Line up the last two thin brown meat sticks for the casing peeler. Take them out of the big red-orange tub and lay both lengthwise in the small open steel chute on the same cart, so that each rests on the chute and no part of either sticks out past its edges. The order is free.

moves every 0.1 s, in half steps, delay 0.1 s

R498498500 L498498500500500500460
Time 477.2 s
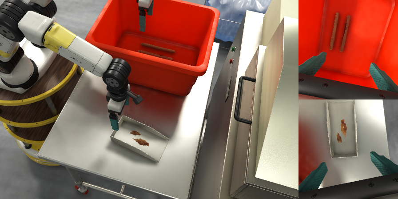C557 R480735383500600500471500404110e400641413 L504719504500600500471500404110e420632524

R494496489 L500514502500500498460
R487490470 L505538505499500496460
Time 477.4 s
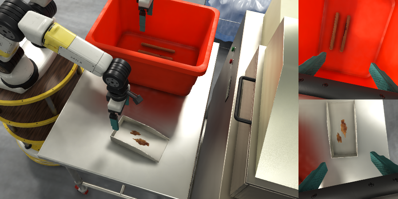C557 R479734381500600500472500404110e400641413 L504721504501600500471500404110e420632524

R482484445 L510566510498500492500
R475482421 L515590513496500491500
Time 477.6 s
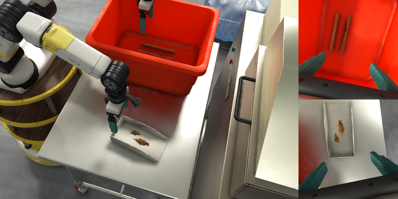C557 R477732374500600500471500404110e399641411 L506730505504600499471500404085e421633525

R470486408 L517604515496500489460
R469492404 L519606514497500486466
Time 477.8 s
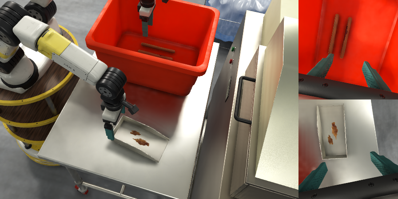C557 R474731364500600500471500404110e399642407 L508742507508600498471500404045e424635525

R468498405 L517602515497500486500
R468504407 L515594513495500487500
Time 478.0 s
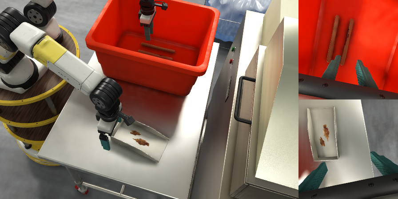C557 R471731353500600500471500404110e399645403 L510753508512599497471500404040e428637525

R471508412 L510576510
R475512421 L508554507499500496500
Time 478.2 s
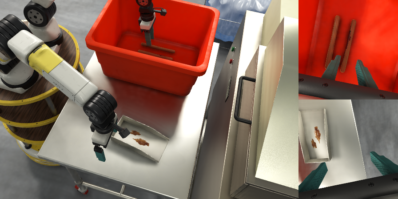C557 R468732344500600501472500404110e399648398 L512761509514599495471500404040e431640526

R479512437 L503530505
R485510456
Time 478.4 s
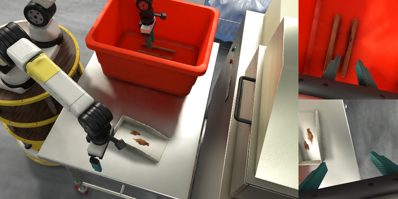C557 R466734338500600501471501404110e399651394 L512763509515599496472500404040e433641526

R489506476
hold
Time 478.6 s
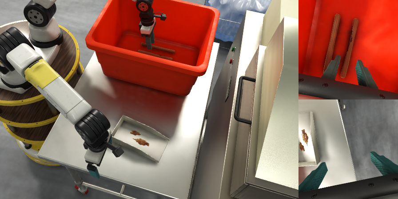C557 R465735335500600500471500404110e400652393 L512763509515599496472500404040e433641526

hold
hold
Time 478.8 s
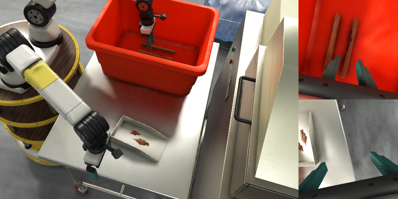C557 R465735335500600500471500404110e400652393 L512763509515599496472500404040e433641526

R498498500
hold
hold
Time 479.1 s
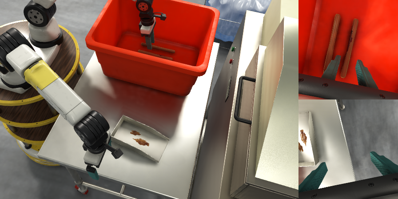C557 R465735335500600500471500404110e400652393 L512763509515599496471500404040e433641526

hold
L500516502
L502534502
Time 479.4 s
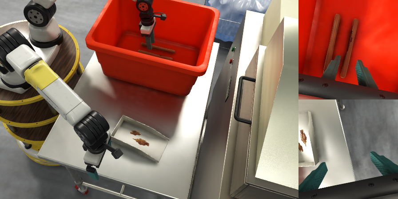C557 R465735335500600500471500404110e400652393 L512764509515599496472500404040e434642526

L504550499
L506556499
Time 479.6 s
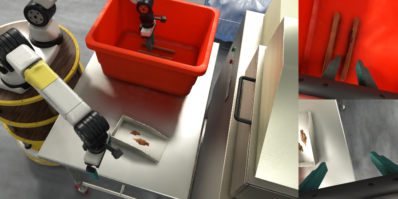C557 R465735335500600500471500404110e400652393 L513770509515599496472500404040e437644525

L504552499
L502540502
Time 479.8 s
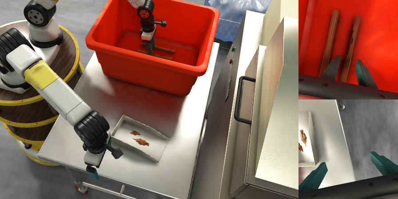C557 R465735335500600500471500404110e400652393 L514776509515599496472500404040e441647524

L500528502
L500520500
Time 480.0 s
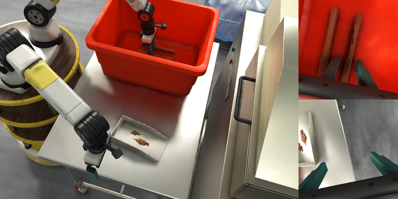C557 R465735335500600500471500404110e400652393 L514779509515599496472500404040e443649524

hold
L498502500
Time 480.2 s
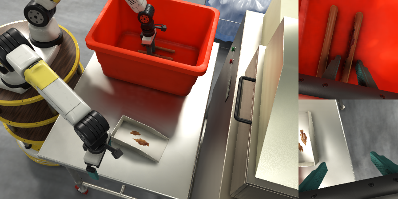C557 R465735335500600500471500404110e399652393 L514781509515599496472500404040e443650524

hold
hold
L498498502500500500472
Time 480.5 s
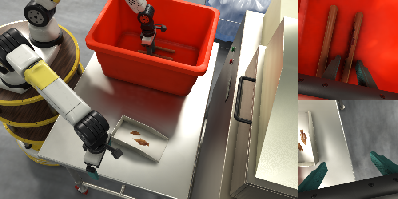C557 R465735335500600500471500404110e400652393 L514781509515599496472500404040e443650524

hold
hold
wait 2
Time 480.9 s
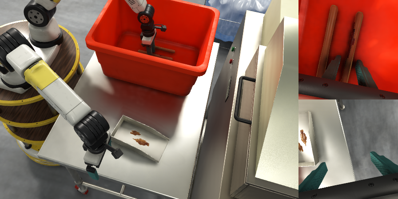C557 R465735335500600500471500404110e400652393 L514781509515599496472500404019e443650524

hold
L498496500
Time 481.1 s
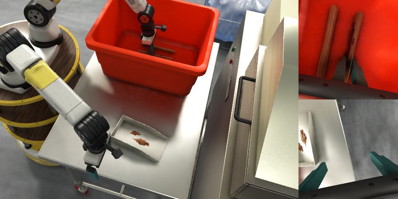C557 R465735335500600500471500404110e400652393 L514781509515599496472500404014e443650524

L498482500
L496464501
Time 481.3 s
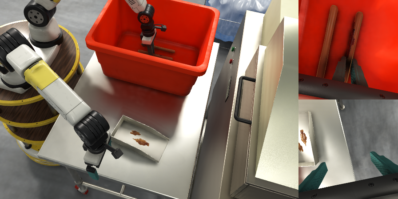C557 R465735335500600500471500404110e400652393 L514779509515599496472500404014e443649524

L496442501
L494430501498500498500
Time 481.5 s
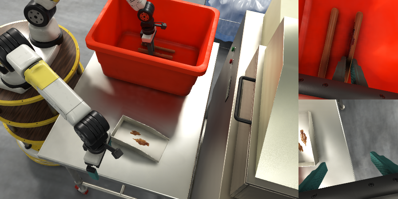C557 R465735335500600500471500404110e400652393 L513774509515599496472500404014e439646524

L497436503
L497452503
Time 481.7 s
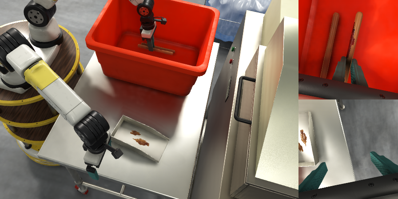C557 R465734335500600500471500404110e400652393 L513766509516599495472500404014e435643526

L498474500
hold
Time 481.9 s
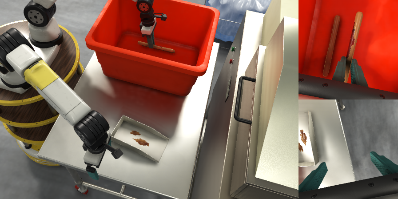C557 R465735335500600500471500404110e400652393 L513763509516599495472499404014e434642526

hold
hold
hold
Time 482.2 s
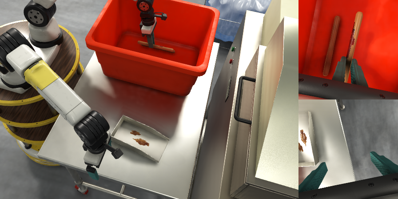C557 R465735335500600500471500404110e400652393 L513763509515599495472499404014e434642526

L494476489
L491452477
L490426463
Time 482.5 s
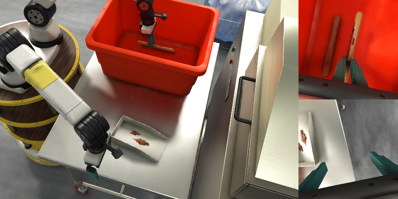C557 R465735335500600500471500404110e400652393 L513760507516599495472499404014e431639525

L488412451
L486406444
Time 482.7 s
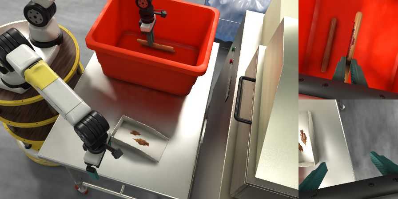C557 R465735335500600500471500404110e400652393 L512751503516599495472499404014e427636524

L486408442500502500500
L485410440500504500500
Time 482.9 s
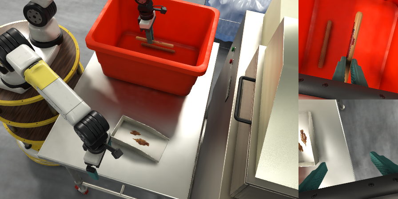C557 R465735335500600500471500404110e400652393 L510739495516599495471500404014e422634522

L482414436500504502500
L482416432
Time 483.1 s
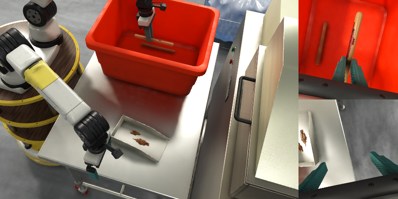C557 R465735335500600500471500404110e400652393 L509731489516599495470500405014e419632520

L483420428500504500500
R498498502 L481426422500504500500
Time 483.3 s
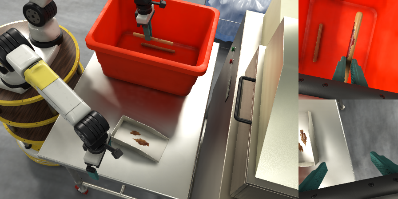C557 R465735335500600500471500404110e400652393 L506720479515599495468500405014e417631518

L479432419500504500500
L478438415500504500500
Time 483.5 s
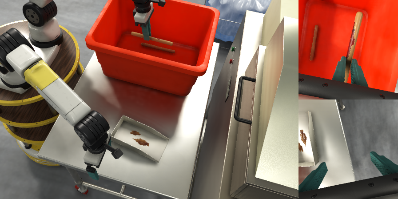C557 R465735335500600500471500404110e400652393 L505715473515599495468500405014e417631515

L477446409500504500500
L476458405500504500500
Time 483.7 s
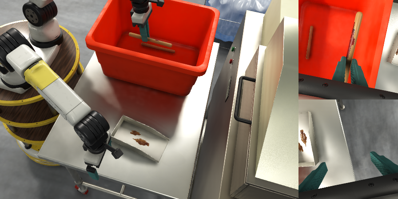C557 R465735335500600500471500404110e400652393 L503708463515599495466500406014e417632511

L475466401500504500500
L474480397500504500500
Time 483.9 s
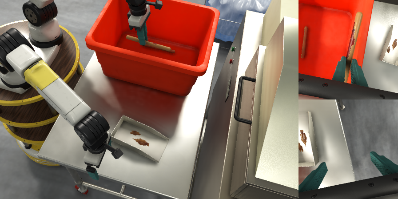C557 R465735335500600500471500404110e400652393 L500704452515599495465500406014e418633506

L474494397498504500500
L476508399498504500500
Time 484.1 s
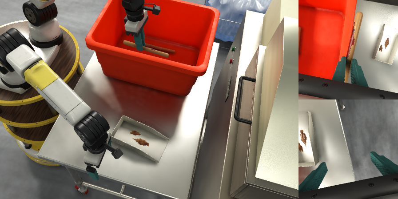C557 R465735335500600500471500404110e400652393 L497702437514599494463500407014e420635500

L475520399500504500500
L475536401500504500500
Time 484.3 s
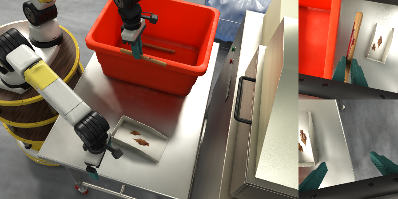C557 R465735335500600500471500404110e400652393 L495704429514599494462500408014e422638493

L476546407498504498500
L477554413498504498500
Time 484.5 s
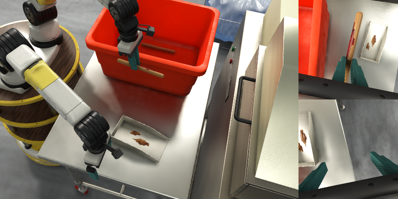C557 R465735335500600500471500404110e400652393 L492708418514599495461500408014e423642486

L478562417500504500500
L481570422500504500500
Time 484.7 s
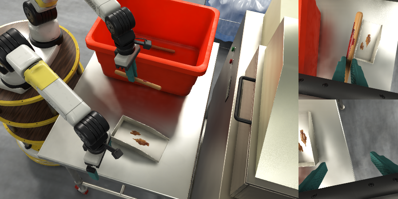C557 R465735335500600500471500404110e400652393 L489716406514599494459501409014e425646479

L482574426
L482578432498504498500
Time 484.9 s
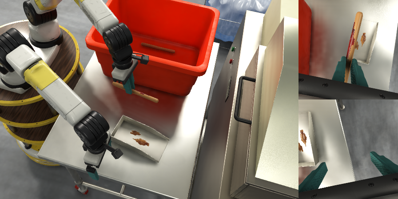C557 R465735335500600500471500404110e400652393 L488725397514599494458501409014e426651472

L482580434
L484578442
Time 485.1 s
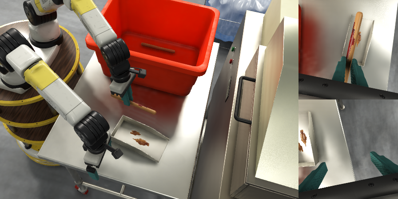C557 R465735335500600500471500404110e400652393 L486732392514599494457501410014e427656467

L486574452
L491556465
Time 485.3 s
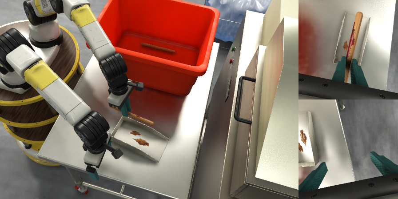C557 R465735335500600500471500404110e400652393 L484742384514599494457500410014e427661462

L493538477
L496518491
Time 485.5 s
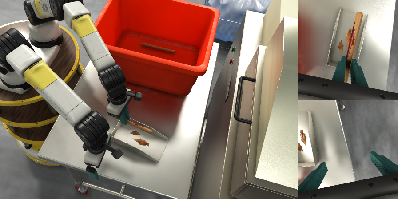C557 R465735335500600500471500404110e400652393 L484746381514599494457500410014e427664459

hold
hold
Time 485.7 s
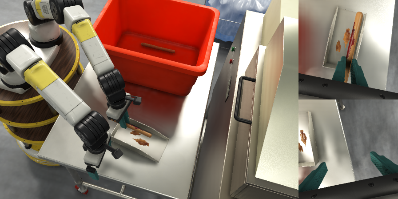C557 R465735335500600500471500404110e399652393 L484748380514599493457500410014e427665459

hold
hold
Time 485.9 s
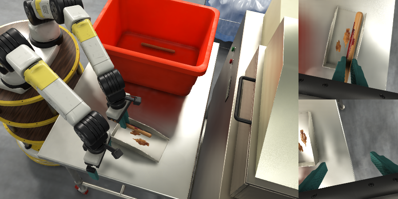C557 R465735335500600500471500404110e400652393 L484748380514599493457500410014e427664459

hold
hold
L499496504
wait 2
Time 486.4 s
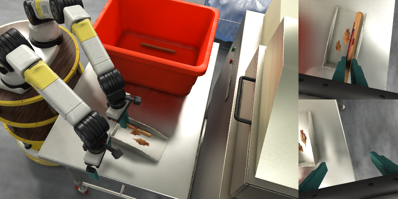C557 R465735335500600500471500404110e400652393 L484748381514599493457500410014e427664459

hold
L508520498
L519544492500502500500
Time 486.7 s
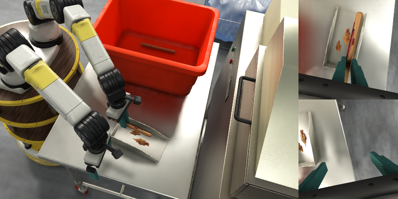C557 R465735335500600500471500404110e400652393 L484748380514599493457500410014e428666458

L530570487
L534584487500502500500
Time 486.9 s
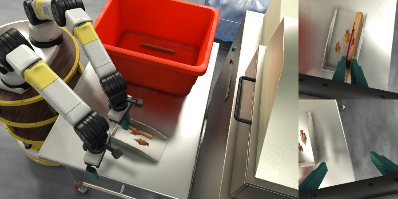C557 R465735335500600500471500404110e400652393 L487754379514599493456500410014e431672456

L525588491
L513582495
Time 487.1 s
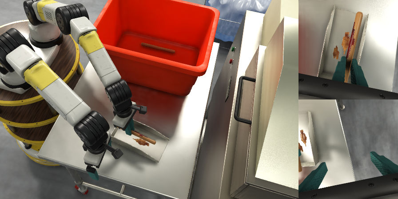C557 R465735335500600500471500404110e400652393 L491764377514599494455500410014e433679453

L506568499
L500556502
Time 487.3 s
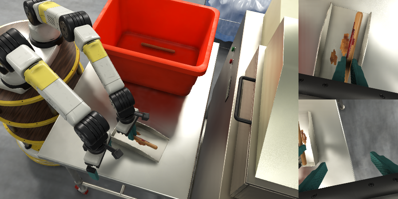C557 R465735335500600500471500404110e399652393 L492773377514599494455500411014e434684452

L497540505
L499524504
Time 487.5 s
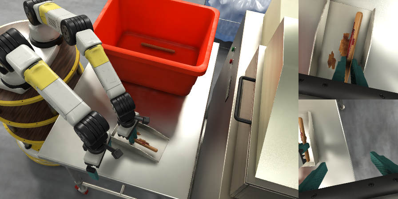C557 R465735335500600500471500404110e399652393 L492779377514599494455500411014e435686451

L498510502
hold
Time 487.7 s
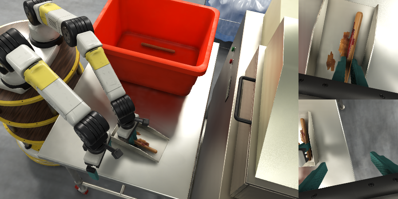C557 R465735335500600500471500404110e399652393 L492781377514599494455500411014e435686451

hold
L498500502500500500511
hold
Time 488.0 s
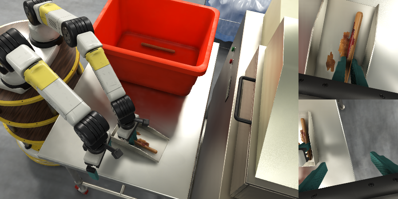C557 R465735335500600500471500404110e400652393 L492781377514599494455500411014e435686451

hold
hold
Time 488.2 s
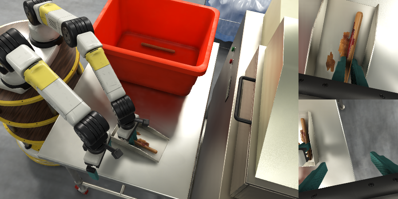C557 R465735335500600500471500404110e400652393 L492782377514599494455501411025e435687451

L498482502
L498458502
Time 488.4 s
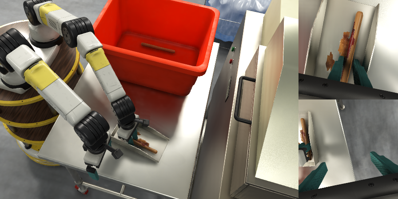C557 R465735335500600500471500404110e400652393 L492781377514599494455501411025e435686451

L498432509
L500410520
